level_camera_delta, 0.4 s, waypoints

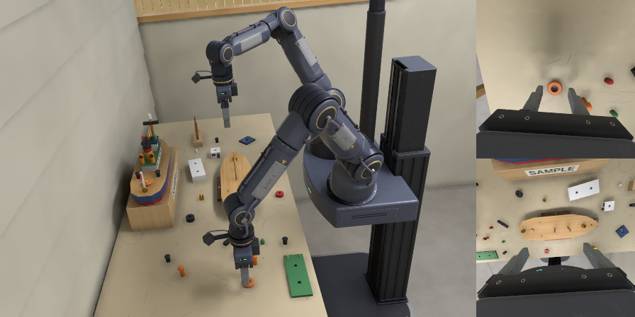R -90 609 1318, 0 100 0, -5 0 100, 110. L -53 874 847, 0 100 0, -5 0 100, 50. Base. Camera 914, -4 51 86, 100 8 0

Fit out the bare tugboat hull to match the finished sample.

R500500500 L505527498501500500500
